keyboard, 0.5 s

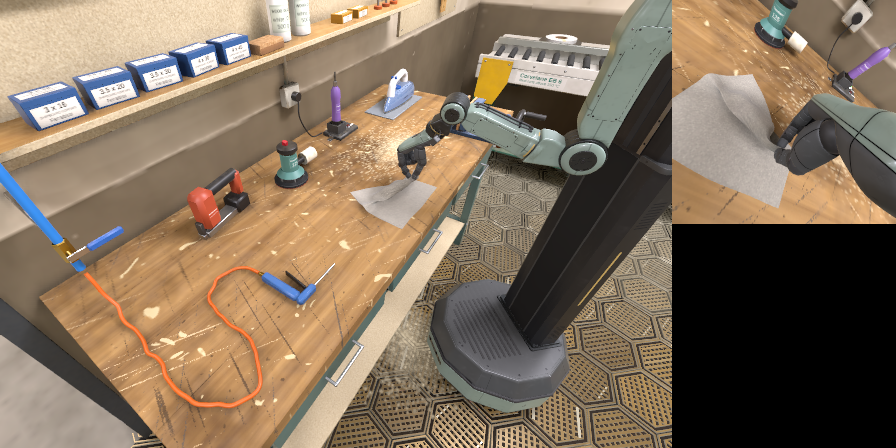R 238 636 942, 11 99 -8, -78 14 61, 0, tips 20 46 147, 23 66 148, 8 54 76, -13 52 68. Camera 1593, -2 67 74, 100 3 0

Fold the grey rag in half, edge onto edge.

> d24 f19 s9 l1
